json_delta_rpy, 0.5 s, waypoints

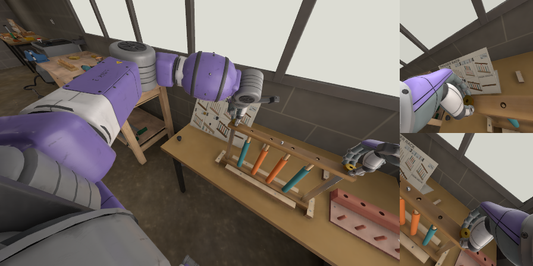R 533 -191 310, -1 0 -100, 99 13 -1, 20, tips 14 30 124, 24 65 125, 6 66 125, -10 40 61. L 533 191 310, -1 0 -100, -84 -54 0, 21, tips 16 -28 124, 23 -65 125, 6 -64 124, -10 -40 61. Base. Head 37 44. Camera 86 48 666, 58 43 -70, 60 -80 0

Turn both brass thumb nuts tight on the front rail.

{"right": {"position": {"x": 0.8, "y": 1.6, "z": 0.5}, "rotation": {"roll": -0.4, "pitch": -0.5, "yaw": -55.8}, "grip": 0.07, "thumb": {"thumb_x": 1.5, "thumb_y": 3.4, "thumb_z": -0.9}, "index": {"index_x": -0.2, "index_y": -1.4, "index_z": -0.8}, "middle": {"middle_x": -0.2, "middle_y": -2.8, "middle_z": -0.7}, "ring": {"ring_x": 0.0, "ring_y": 0.9, "ring_z": -3.9}}, "left": {"position": {"x": -0.6, "y": 1.3, "z": -0.3}, "rotation": {"roll": -0.5, "pitch": 0.0, "yaw": -55.9}, "grip": 0.06, "thumb": {"thumb_x": -0.8, "thumb_y": -16.7, "thumb_z": -5.2}, "index": {"index_x": -1.0, "index_y": 7.1, "index_z": -2.1}, "middle": {"middle_x": -0.1, "middle_y": 8.0, "middle_z": -2.1}, "ring": {"ring_x": 0.0, "ring_y": -1.3, "ring_z": -4.9}}, "base": {"forward": -0.1, "left": 0.0, "turn_left": 0.0}}
